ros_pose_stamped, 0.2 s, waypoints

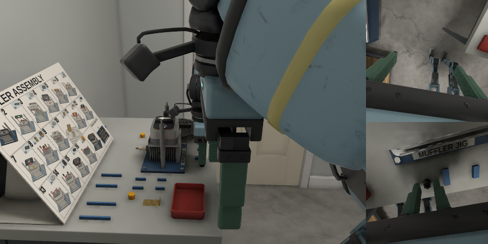R 403 -209 28, 1 0 -100, -5 -100 0, 24. L 411 287 282, 0 0 -100, 0 -100 0, 110. Base. Camera 452 575 471, 1 -92 -39, -100 -1 0
right_pose: {position: {x: 0.4033, y: -0.2088, z: 0.0276}, orientation: {x: 1.000, y: -0.024, z: 0.004, w: 0.000}}
right_gripper: {position: 0.0240}
left_pose: {position: {x: 0.4113, y: 0.2866, z: 0.2817}, orientation: {x: 1.000, y: 0.000, z: 0.000, w: 0.000}}
left_gripper: {position: 0.1100}
base: {forward: 0.0000, left: 0.0000, turn_left: 0.000}

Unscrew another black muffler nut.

right_pose: {position: {x: 0.4033, y: -0.2097, z: 0.0596}, orientation: {x: 0.996, y: -0.085, z: 0.004, w: 0.000}}
right_gripper: {position: 0.0210}
left_pose: {position: {x: 0.4112, y: 0.2867, z: 0.2816}, orientation: {x: 1.000, y: 0.000, z: 0.000, w: 0.000}}
base: {forward: -0.0001, left: 0.0001, turn_left: 0.000}
